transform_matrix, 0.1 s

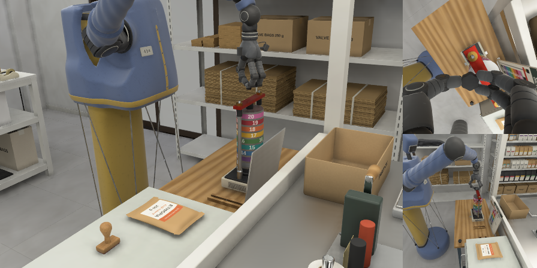R 692 -84 1150, -1 -2 -100, 84 -54 0, 24, tips 0 -26 158, 15 21 160, -15 20 160. Base. Camera 1410 -1474 1556, -53 77 -36, 83 55 -4
matrix: 0.543 0.839 -0.008 0.692 0.839 -0.544 -0.016 -0.084 -0.018 0.002 -1.000 1.150; gripper: 0.024; thumb: 0.000 -0.026 0.158; index: 0.015 0.021 0.160; middle: -0.015 0.020 0.160
base: 0.000 0.000 0.000

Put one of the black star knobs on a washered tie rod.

matrix: 0.508 0.861 -0.003 0.698 0.861 -0.508 -0.011 -0.079 -0.011 0.004 -1.000 1.151; gripper: 0.009; thumb: 0.000 -0.015 0.154; index: 0.015 0.012 0.156; middle: -0.015 0.012 0.156
